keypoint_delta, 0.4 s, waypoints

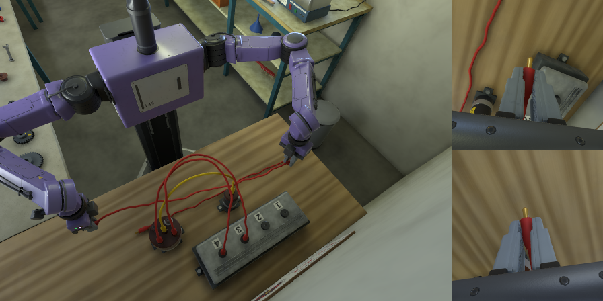R -363 813 218, 1 100 -5, -39 5 92, 14. L 288 783 456, 7 100 -7, 72 -10 -69, 14. Base. Camera 988, 6 85 53, 100 -7 0

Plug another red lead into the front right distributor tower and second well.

R499490478590479549604477524 L540510455427478433442474408 B500500500
